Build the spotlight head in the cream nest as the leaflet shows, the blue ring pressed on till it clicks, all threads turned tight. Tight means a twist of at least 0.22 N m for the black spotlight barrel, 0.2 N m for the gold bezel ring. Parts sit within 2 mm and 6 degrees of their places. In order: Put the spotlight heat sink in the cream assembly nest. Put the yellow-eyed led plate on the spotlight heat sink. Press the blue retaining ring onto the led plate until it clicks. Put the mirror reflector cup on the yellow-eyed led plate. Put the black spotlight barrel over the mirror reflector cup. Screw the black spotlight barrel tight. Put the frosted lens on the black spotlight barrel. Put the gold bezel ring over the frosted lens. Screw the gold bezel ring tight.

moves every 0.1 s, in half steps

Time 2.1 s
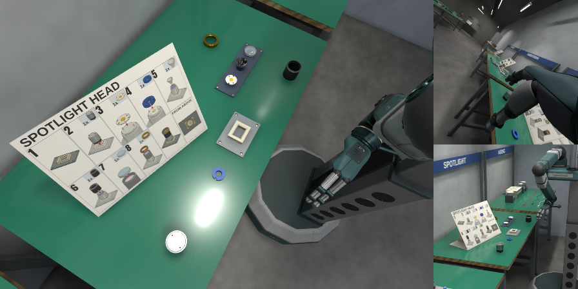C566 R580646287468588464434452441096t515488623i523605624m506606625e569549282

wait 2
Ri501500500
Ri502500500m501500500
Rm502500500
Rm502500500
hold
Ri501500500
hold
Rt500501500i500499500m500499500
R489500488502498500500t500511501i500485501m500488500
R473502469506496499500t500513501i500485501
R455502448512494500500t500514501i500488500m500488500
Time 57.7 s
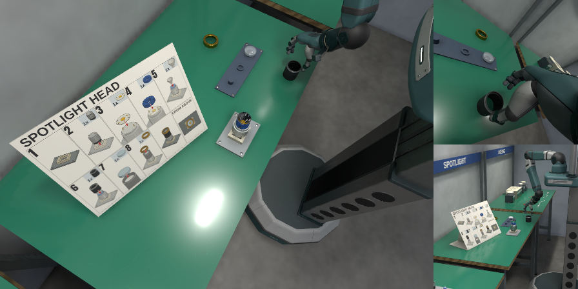C566 R589670410500600500456500590071t515504624i524590625m507590625e590536416

R500514498
R499528494498498500500
R499536494
R500536498
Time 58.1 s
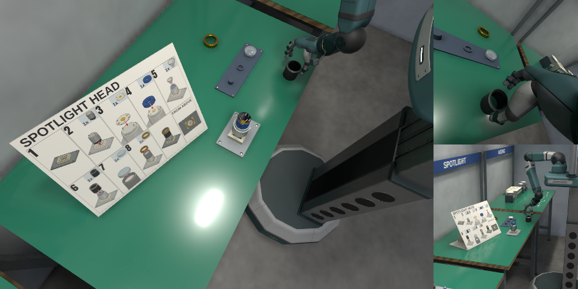C566 R589675409500600500455500590071t515504624i524590625m507590625e590540416

R500534500500500500500
R500528500
R500518500
R500506500
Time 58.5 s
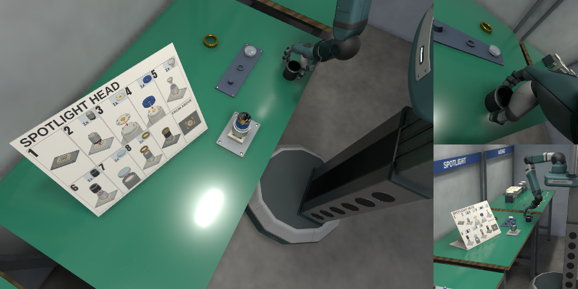C566 R589680409500600500455500590071t515504624i524590625m507590625e590546416

hold
hold
Rt500507500i500494500m500495500
hold
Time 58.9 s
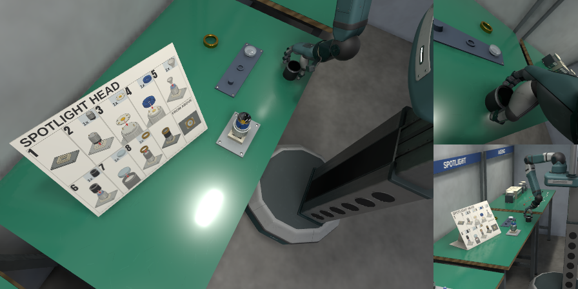C566 R589680409500600500455500590064t515507624i524586625m507587625e590546416

Rt500506500i500494500m500495500
Rt500505500i500494500m500495500
Rt500504500i500494500m500495500
Rt500504500i500495500m500495500
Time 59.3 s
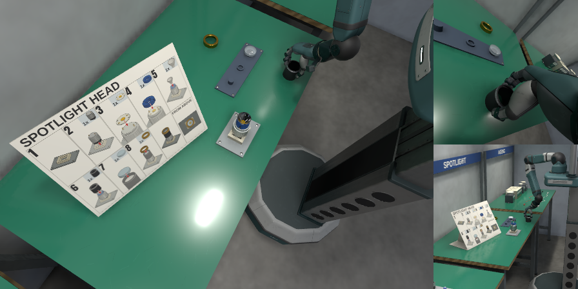C566 R589680409500600500455500590053t515513624i524580625m507582626e590546416

Rt500504500i500495500m500495500
Rt500499500i500500501m500495500
Rt500501500m500499500
Rt500506500i499498500m500499499
Rt501510499i499496499m500497499
hold
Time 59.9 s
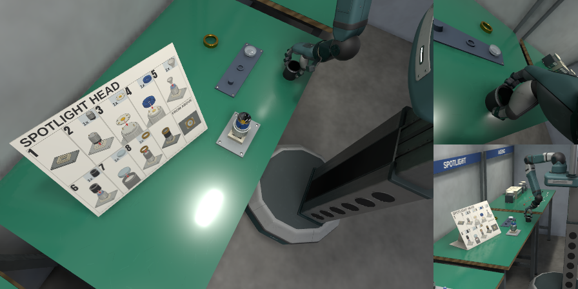C566 R589680409500600500455500590049t515514624i524578626m507578625e590546416

Ri500495499m500495499
Rt500508499
hold
R500496500
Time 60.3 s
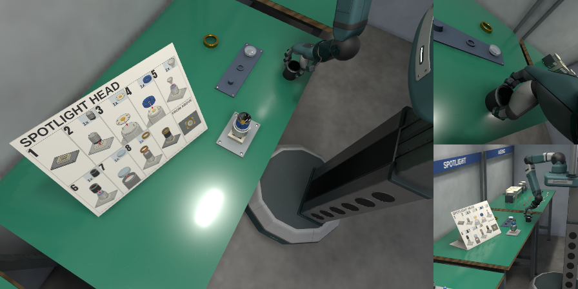C566 R589680409500600500455500590048t515515624i524577625m507578625e590546416

R495474495500498500500
R487452484500492500500
R465444458500482500500
R445450431500470500500
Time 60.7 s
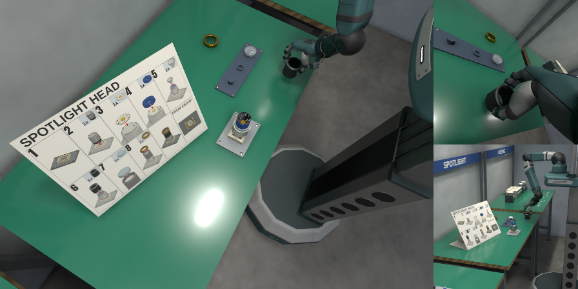C566 R585671403500600500448500585048t515515624i524577625m507578625e585539414

R435456419500462500500
R434458415500460500500
R434458415498460500500
R435460417498462500500
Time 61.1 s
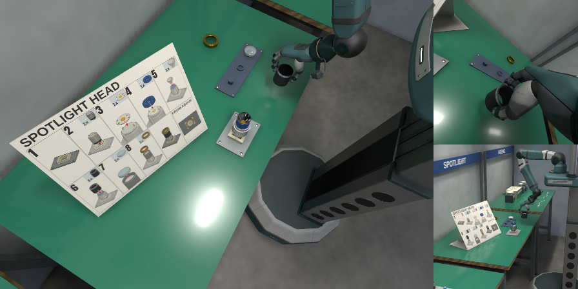C566 R571662387501600500426501567048t515515624i524577625m507578625e567531399

R435460417498462502500
R434460413498460502500
R431458412498460500500
R431458412500460500500
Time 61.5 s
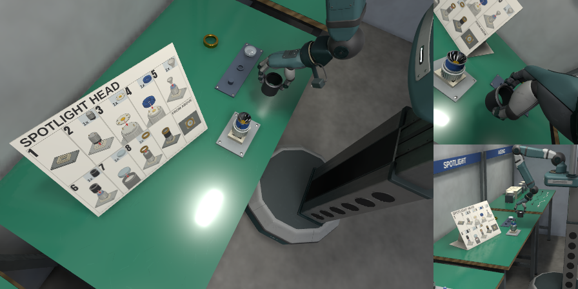C566 R560655372501600500412501547048t515515624i524577625m507578625e554521379

R433456411500462500500
R433456411498464500500
R431458410498466500500
R434462413498468500500
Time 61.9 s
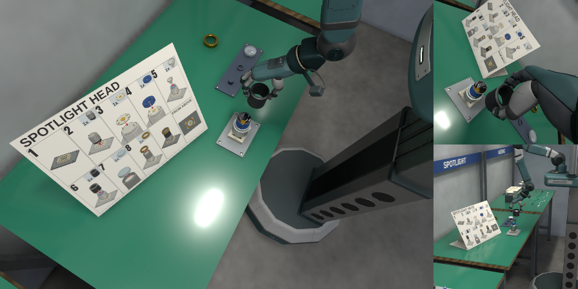C566 R546646355501600500402501522048t515515624i524577625m507578625e550508357

R447486429500476500500
R464512450500484500500
R480530471498492500500
R491530487
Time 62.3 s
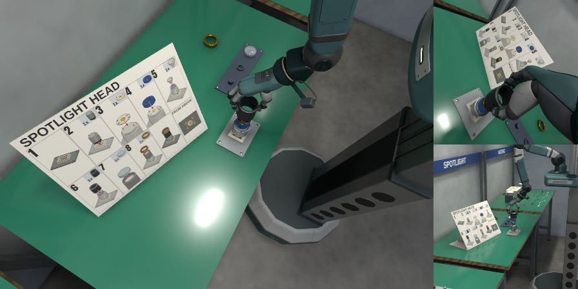C566 R537648344501600500400501509048t515515624i524577625m507578625e548507347

R499520496
hold
hold
hold
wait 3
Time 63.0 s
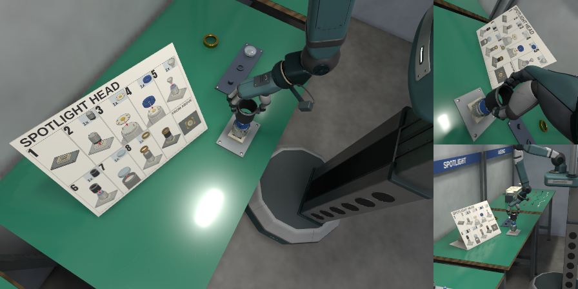C566 R537649343501600500400501509048t515515624i524577625m507578625e547510346

R502500500502496500500
R502502498
R502502498502496500500
R502504500502496500500
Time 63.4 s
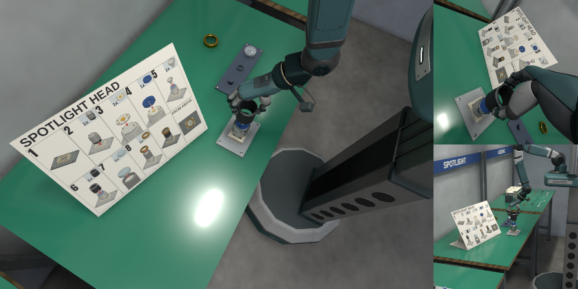C566 R538650343501600501400501507048t515515624i524577625m507578625e547510346

R502514500502496500500
R502524500502496500500
R500532500
R500534500
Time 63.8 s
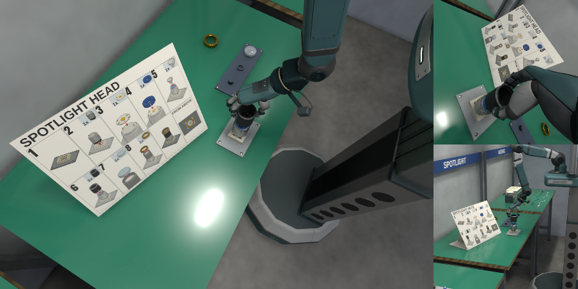C566 R538655343501600503400501504048t515515624i524577625m507578625e546515346

R500534500
R500532500
R500526500
R500518500
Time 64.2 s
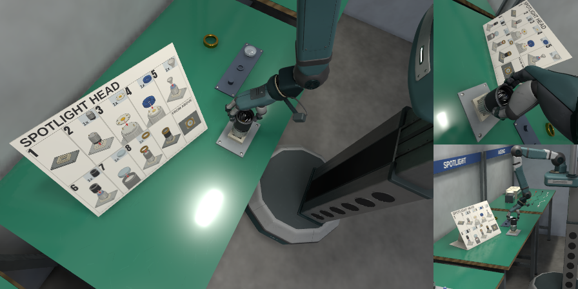C566 R538661343501600502400501504048t515515624i524577625m507578625e544522346

R500510502
hold
hold
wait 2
R500500502488520502500t501511499m499495499
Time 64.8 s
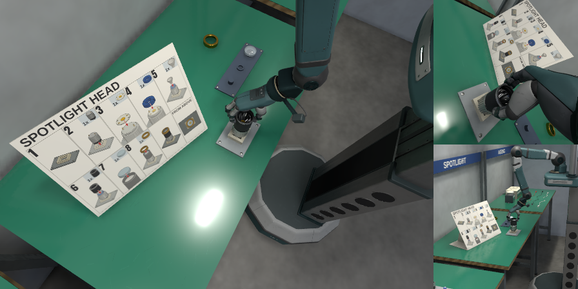C566 R538662343501600503400501504048t515514624i524577625m507578625e544523346

R501500506473540505500m499494499
R504502507459560510500i499495500
R506504511452570516500
R508504511450570524500t502511499
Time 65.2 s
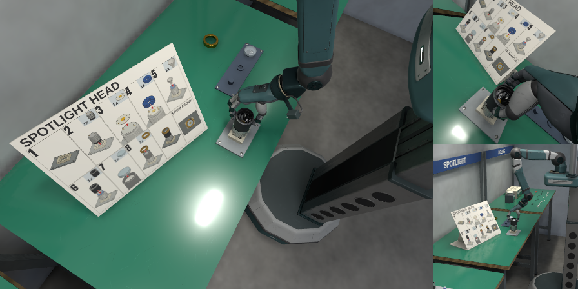C566 R538662344490597478409500542048t515515624i524577626m506578625e544527350

R510506508451564532500
R511508506453556538500
R511508506455548542500
R511508504463536540500
